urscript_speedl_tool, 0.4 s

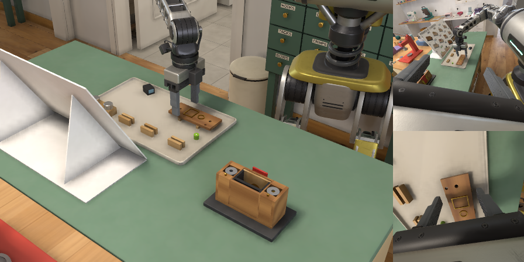R -26 694 1122, 1 100 0, 61 0 79, 70. L 435 371 1010, -94 26 23, 32 38 87, 110. Base. Camera 734, 0 57 82, 100 0 0

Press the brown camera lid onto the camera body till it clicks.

speedl(in_tool([-0.001, -0.001, 0.033, 0.00, 0.00, 0.00]), a=5) # right
rq_move(93) # right
speedl(in_tool([0.000, 0.000, 0.000, 0.00, 0.00, 0.00]), a=5) # left
rq_move(0) # left
set_base([0.000, 0.000, 0.000])
